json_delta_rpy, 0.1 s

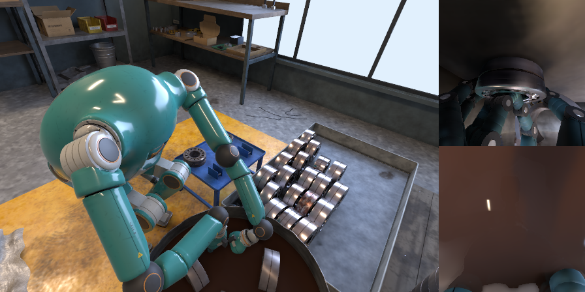R 441 -84 224, 1 1 -100, 35 94 2, 2, tips 0 -10 145, 12 9 146, -12 9 146. L 440 -84 212, -65 -27 -71, 40 -92 -2, 91, tips 0 53 145, 12 -56 147, -12 -54 147. Base. Camera 575 -547 1114, -24 76 -60, 94 34 5

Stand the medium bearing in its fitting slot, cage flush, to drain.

{"right": {"rotation": {"roll": -0.1, "pitch": -0.1, "yaw": 12.8}, "grip": 0.00, "thumb": {"thumb_x": 0.0, "thumb_y": 2.8, "thumb_z": -1.2}, "index": {"index_x": 0.0, "index_y": -2.2, "index_z": -1.1}, "middle": {"middle_x": 0.0, "middle_y": -2.2, "middle_z": -1.1}}, "left": {"grip": 0.61}}
